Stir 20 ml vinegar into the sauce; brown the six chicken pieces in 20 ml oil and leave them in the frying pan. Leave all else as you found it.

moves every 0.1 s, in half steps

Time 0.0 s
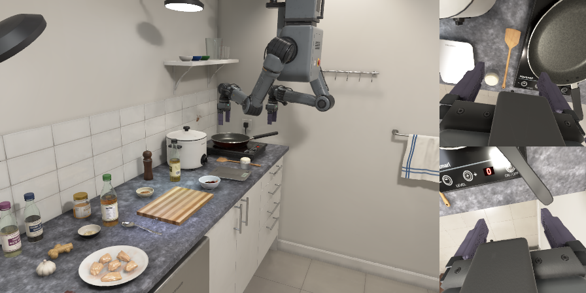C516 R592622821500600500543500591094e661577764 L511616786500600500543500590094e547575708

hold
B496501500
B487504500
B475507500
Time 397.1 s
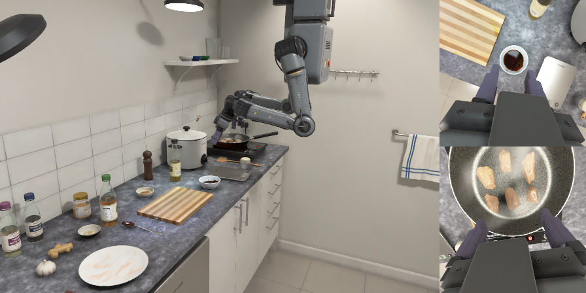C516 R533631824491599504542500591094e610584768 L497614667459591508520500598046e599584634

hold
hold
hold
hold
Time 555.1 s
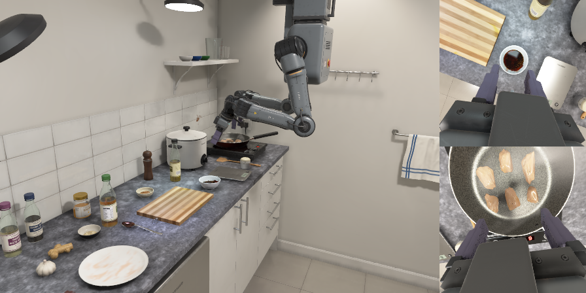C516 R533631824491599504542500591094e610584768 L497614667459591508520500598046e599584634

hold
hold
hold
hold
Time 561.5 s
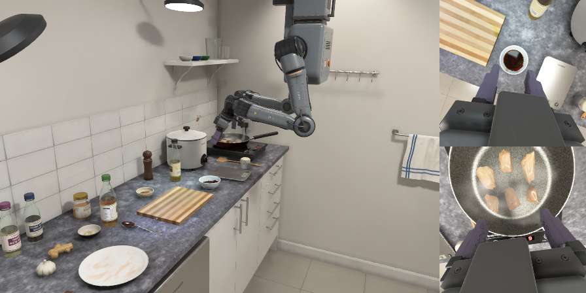C516 R533631824491599504542500591094e610584768 L497614667459591508520500598046e599584634

hold
hold
hold
hold
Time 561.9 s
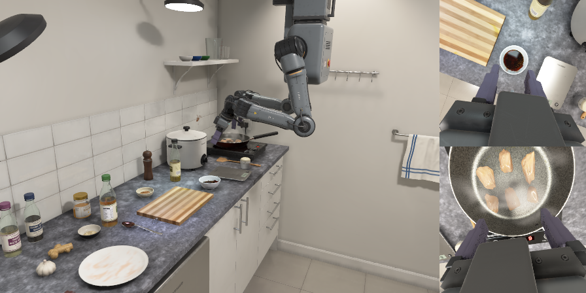C516 R533631824491599504542500591094e610584768 L497614667459591508520500598046e599584634

hold
hold
hold
hold
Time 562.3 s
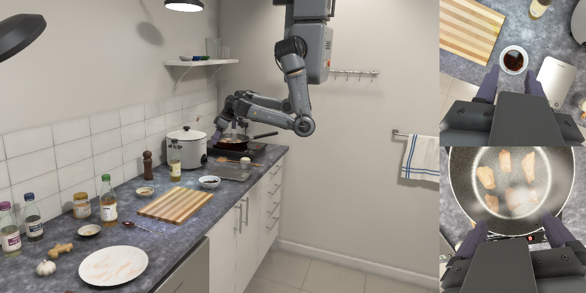C516 R533631824491599504542500591094e610584768 L497614667459591508520500598046e599584634

hold
hold
hold
hold
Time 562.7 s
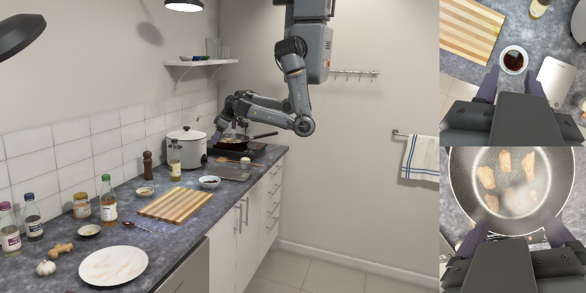C516 R533631824491599504542500591094e610584768 L497614667459591508520500598046e599584634

hold
hold
hold
hold
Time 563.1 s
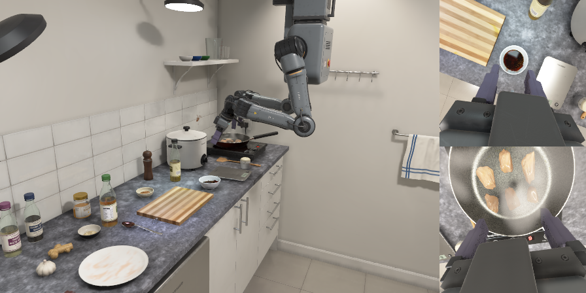C516 R533631824491599504542500591094e610584768 L497614667459591508520500598046e599584634

hold
hold
hold
hold
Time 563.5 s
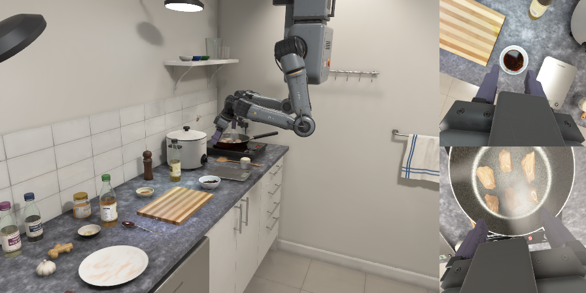C516 R533631824491599504542500591094e610584768 L497614667459591508520500598046e599584634

hold
hold
hold
hold
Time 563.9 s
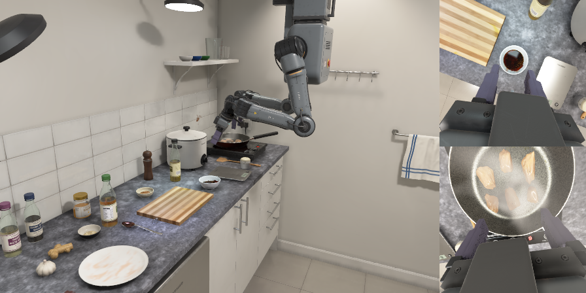C516 R533631824491599504542500591094e610584768 L497614667459591508520500598046e599584634

hold
hold
hold
hold
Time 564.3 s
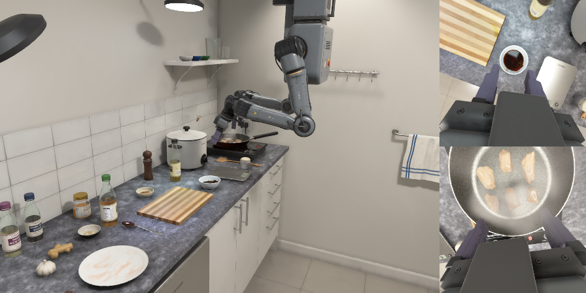C516 R533631824491599504542500591094e610584768 L497614667459591508520500598046e599584634

hold
hold
hold
hold
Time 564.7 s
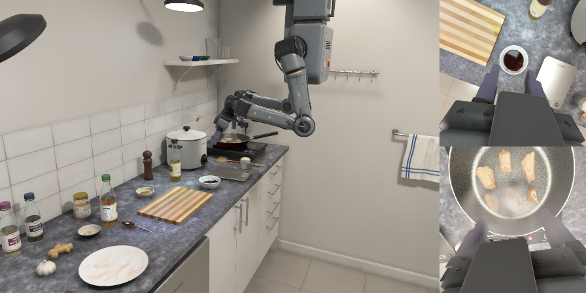C516 R533631824491599504542500591094e610584768 L497614667459591508520500598046e599584634

hold
hold
hold
R483516509507500513460
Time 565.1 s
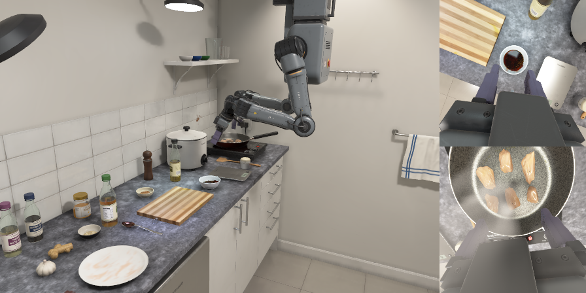C516 R533631824491599504542500591094e610584768 L497614667459591508520500598046e599584634

R465534517513500526460
R448552523518500538460
R433562529521500549500
R433564529523500550500
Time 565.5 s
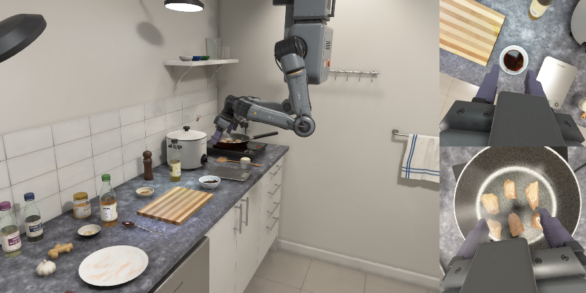C516 R522641830465592516542500591083e610584762 L497614667459591508520500598046e599584634

R443562523520502541460
R461554517513502526470
R478548511505500512500
R487542507502500504500
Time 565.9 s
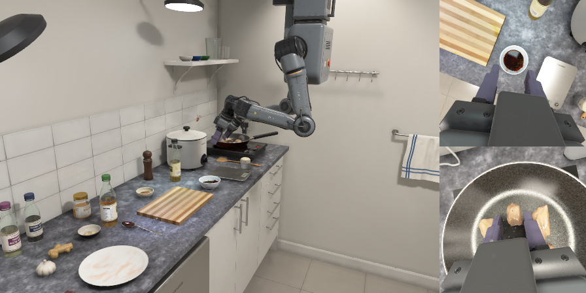C516 R513654833447581524543500590039e607584762 L497614667459591508520500598046e599584634

R491536504
R495520502
hold
R500500500
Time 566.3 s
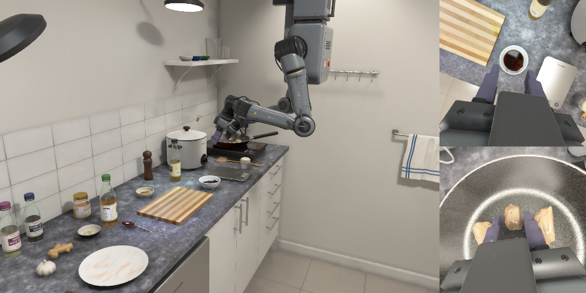C516 R512658834447581525543500590039e605583765 L497614667459591508520500598046e599584634

hold
hold
R500500500500500500497
hold
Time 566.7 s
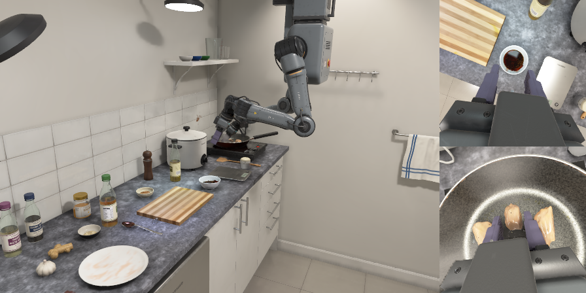C516 R511659834447581525543500590039e605583765 L497614667459591508520500598046e599584634

hold
hold
R500500500500500500497
hold
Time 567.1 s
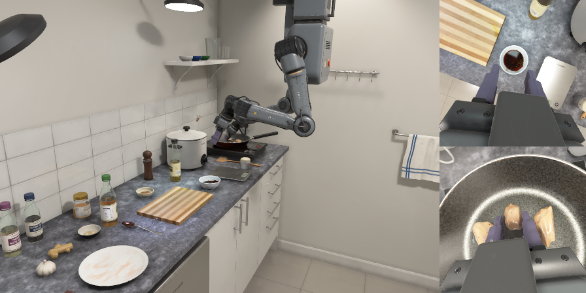C516 R511659834447581525543500590033e605583765 L497614667459591508520500598046e599584634

R500500500500500500497
hold
R500500500500500500497
hold
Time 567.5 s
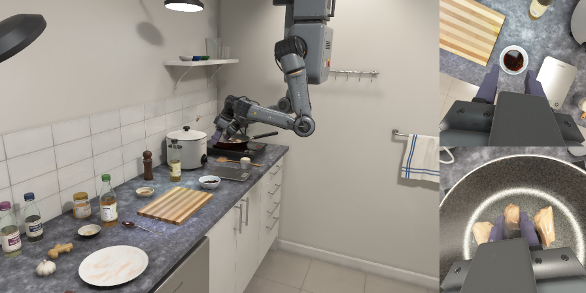C516 R512659834447581525543500590027e605583765 L497614667459591508520500598046e599584634

R500500500500500500497
hold
R500500500500500500497
hold
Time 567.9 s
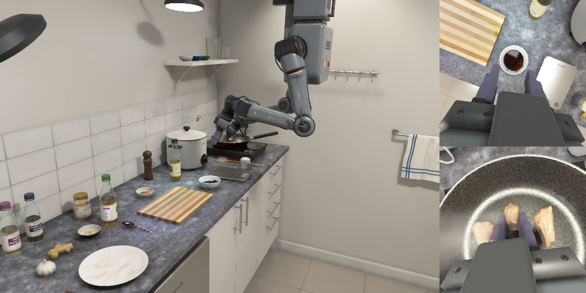C516 R512659834447581525543500590022e605583765 L497614667459591508520500598046e599584634

R500500500500500500497
hold
hold
hold
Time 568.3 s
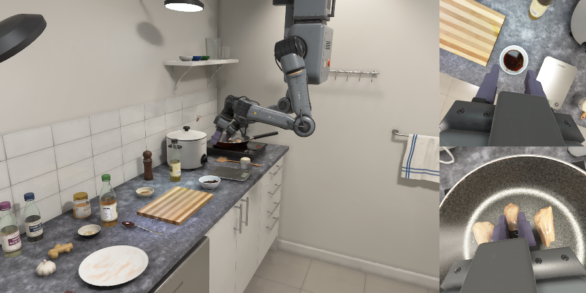C516 R512658834447581525543500590020e605583765 L497614667459591508520500598046e599584634

hold
R500480500
R498460499504494500500
R495456502525468493500
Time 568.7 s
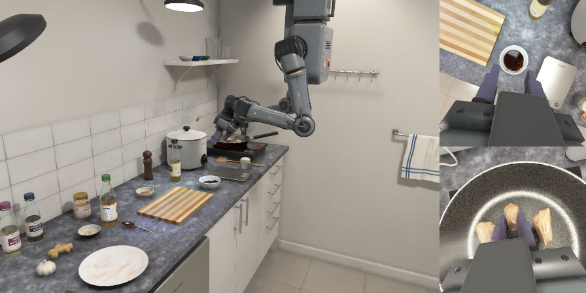C516 R511654834446580525541499591020e607583764 L497614667459591508520500598046e599584634

R493466505546442487500
R491472508557430484500
R489480507562424484500
R489484507563422483500
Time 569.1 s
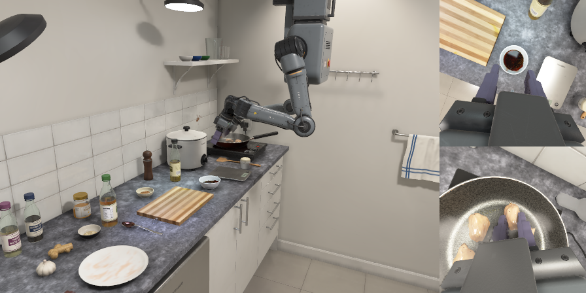C516 R509648835443577529499464593020e616584774 L497614667459591508520500598046e599584634

R490488506564424481500
R490492506565428482500e527484559
R489498507568430481500
R490500506571432480500
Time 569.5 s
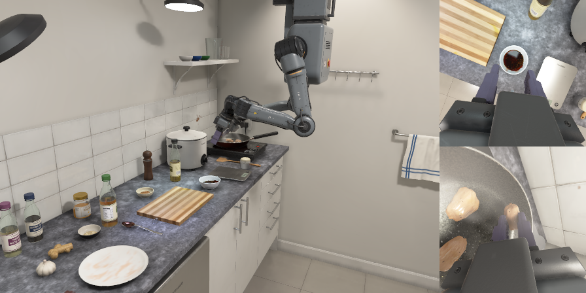C516 R507646836435570532443429541020e623580788 L497614666459591508520500598046e599584634

R489500507574432480500
R489506507574436480500
R489512507575438478500
R490514506577440477500
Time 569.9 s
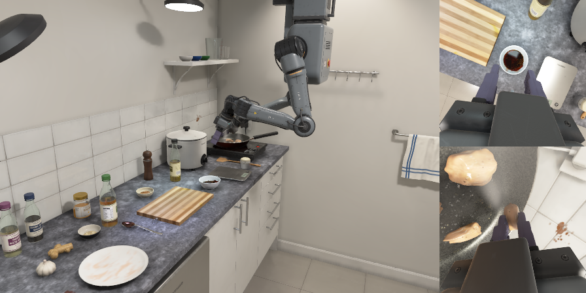C516 R504648838429562535429438467020e623574799 L497614667459591508520500598046e599584634

R490516506580442481500
R491520504578444480500
R494522503573450481500
R504524498545470489500
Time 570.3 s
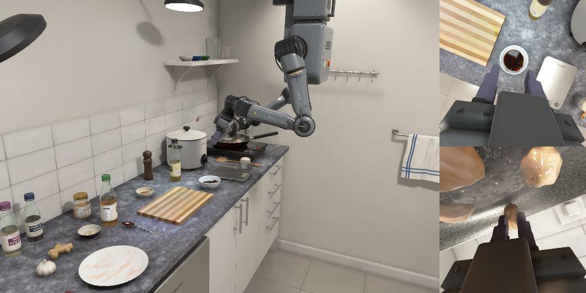C516 R503652840423551537449484415020e617571803 L497614667459591508520500598046e599584634

R515530490514490496500
R524526486500498496500
R525516489496500491500
R524512490488500480500
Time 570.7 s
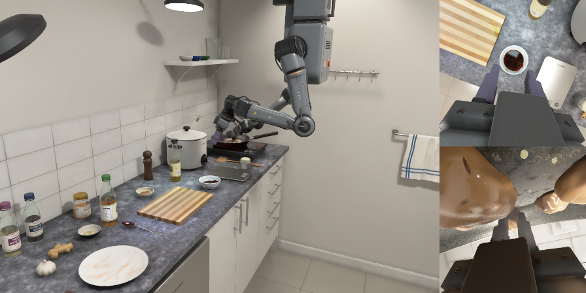C516 R507657837423553536453492412020e618572803 L497614667459591508520500598046e599584634

R517508491484500468497
R512502495485500466496
R510502494486500472509
R507502495491500483497
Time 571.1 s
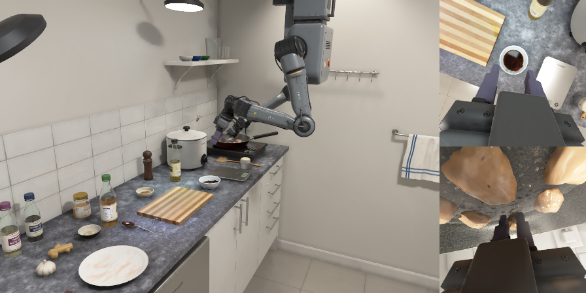C516 R510658836437572530451493413017e619567809 L497614667459591508520500598046e599584634

hold
hold
hold
hold
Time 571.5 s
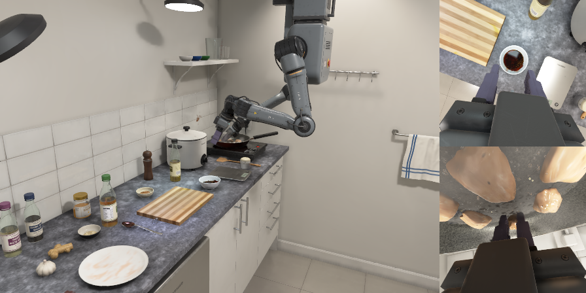C516 R511658835439574529451493413017e619567809 L497614667459591508520500598046e599584634

hold
hold
hold
hold
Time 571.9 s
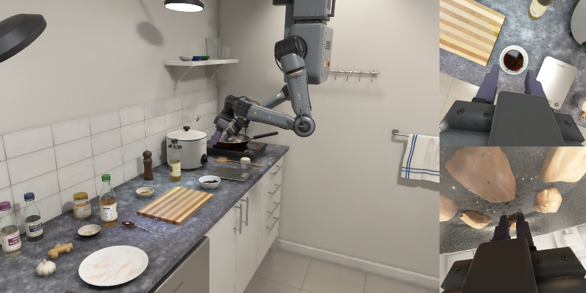C516 R510658835439574529451493413016e619567809 L497614667459591508520500598046e599584634

hold
hold
hold
hold
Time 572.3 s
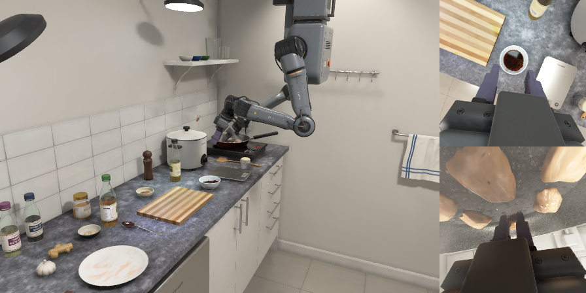C516 R510658835439574529451493413016e619567809 L497614667459591508520500598046e599584634

hold
hold
hold
hold
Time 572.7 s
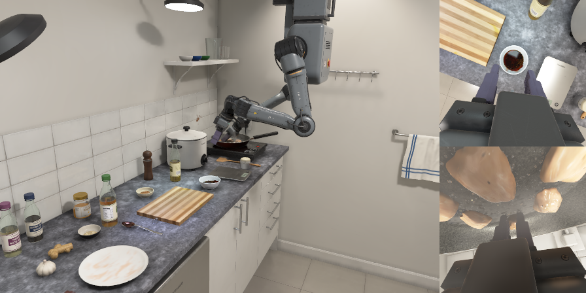C516 R510658835439574529451493413016e619567809 L497614667459591508520500598046e599584634

hold
hold
hold
hold
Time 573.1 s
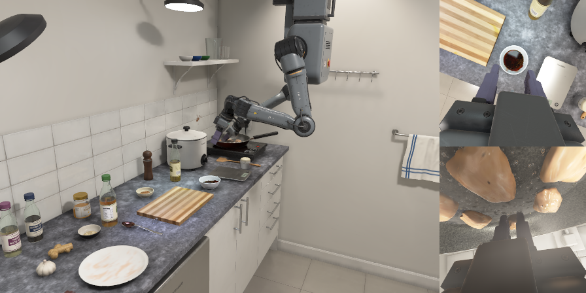C516 R510658835439574529451493413016e619567809 L497614667459591508520500598046e599584634

hold
hold
hold
hold
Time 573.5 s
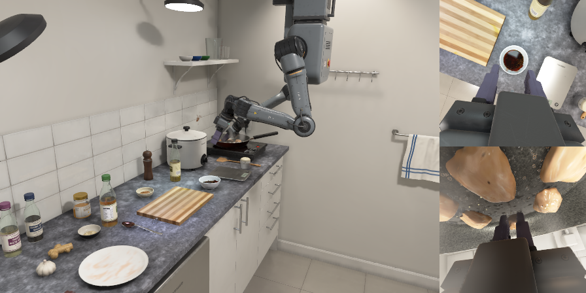C516 R510658835439574529451493413016e619567809 L497614667459591508520500598046e599584634

hold
hold
hold
hold
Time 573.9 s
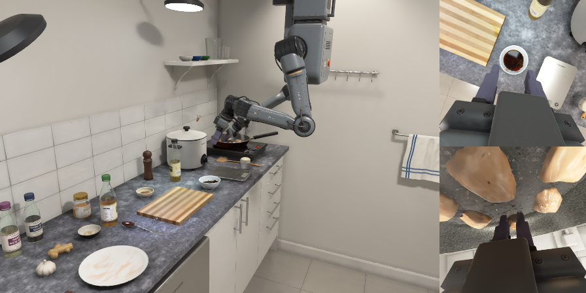C516 R510658835439574529451493413016e619567809 L497614667459591508520500598046e599584634

hold
hold
hold
hold
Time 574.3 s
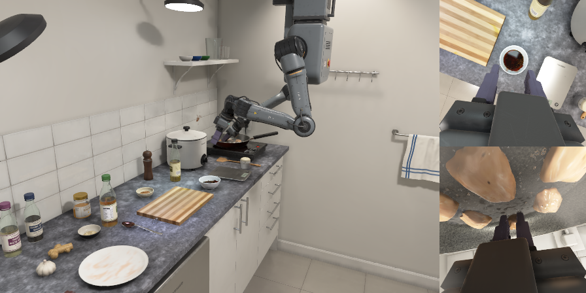C516 R510658835439574529451493413016e619567809 L497614667459591508520500598046e599584634

hold
hold
hold
hold
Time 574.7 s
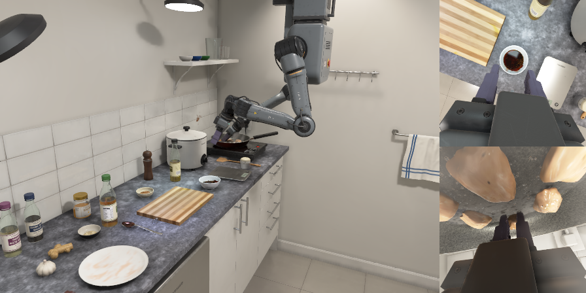C516 R510658835439574529451493413016e619567809 L497614667459591508520500598046e599584634

hold
hold
hold
hold
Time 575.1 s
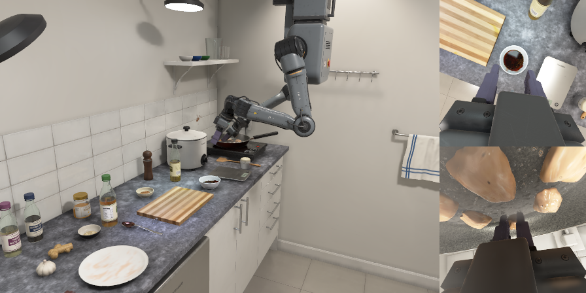C516 R510658835439574529451493413016e619567809 L497614667459591508520500598046e599584634

hold
hold
hold
hold
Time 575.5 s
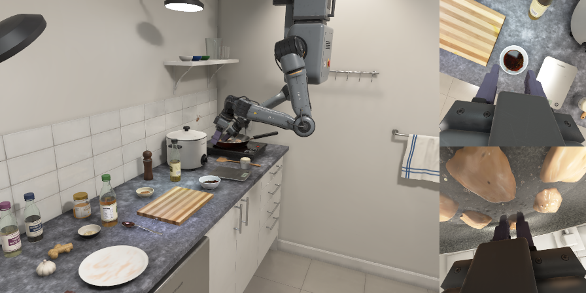C516 R510658835439574529451493413016e619567809 L497614667459591508520500598046e599584634

hold
hold
hold
hold
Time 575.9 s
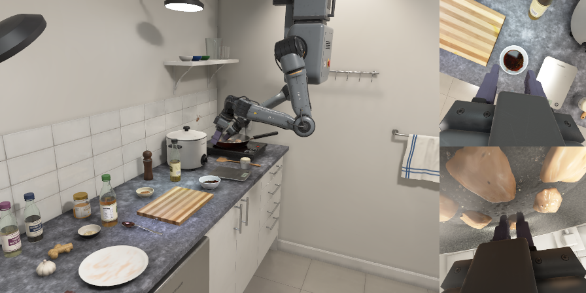C516 R510658835439574529451493413016e619567809 L497614667459591508520500598046e599584634

hold
R500500500500500500530
hold
hold
